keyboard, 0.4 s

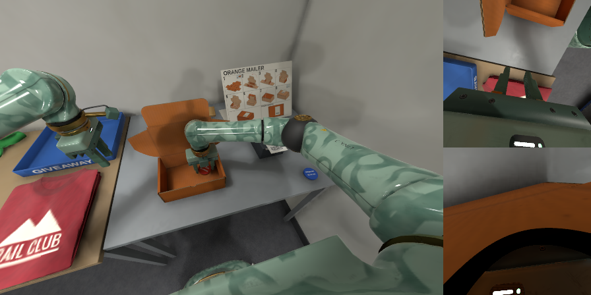R -71 529 341, 2 100 1, 97 -2 26, 55. L -346 354 265, -1 100 0, 28 0 -96, 30. Base. Head -16 49. Camera 549, 0 76 65, 100 0 0

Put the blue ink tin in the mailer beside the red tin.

R> z11
